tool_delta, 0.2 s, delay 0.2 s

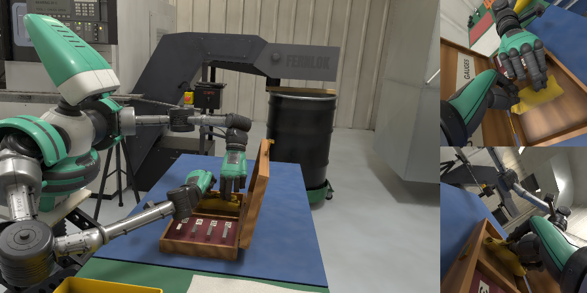R -24 424 995, 40 64 66, -8 -69 72, 0, tips 14 39 126, 24 50 126, 7 51 127, -9 41 61, -21 40 55. L 40 426 982, 2 99 13, 13 -14 98, 0, tips 15 -38 125, 24 -51 125, 7 -51 127, -10 -43 56, -22 -41 51. Base. Camera 1344, 1 27 96, 100 -5 0

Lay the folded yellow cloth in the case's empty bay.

R500501499t502521492i498492496m498489494r500501496l500501497 L500500499500500500529t500514498i499482500m499481498r500503509l501502505 B500500500
